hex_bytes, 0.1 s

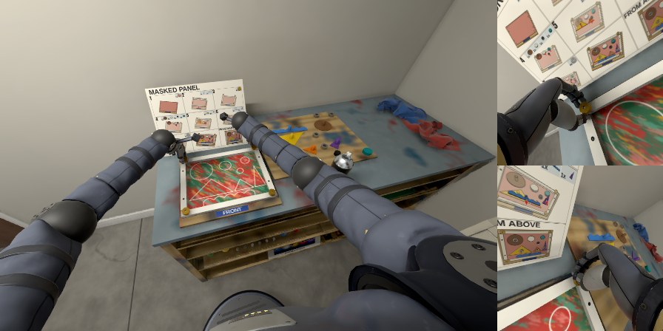R 22 578 635, 1 100 1, 56 -1 83, 0, tips 24 46 121, 23 57 124, 6 58 125, -10 43 56, -22 42 51. L -290 580 544, -1 100 0, 28 0 -96, 17, tips 13 -30 124, 24 -64 126, 6 -60 124, -10 -41 60, -22 -41 54. Base. Head -17 49. Camera 1498, 0 76 66, 100 0 0

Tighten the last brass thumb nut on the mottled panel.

800800800800800800FFF7FC7AA81380684181680283C80F8017F1814800800800800800800800800800DA87E681A7FA8077D380A800800800800800800800800800800800800800800
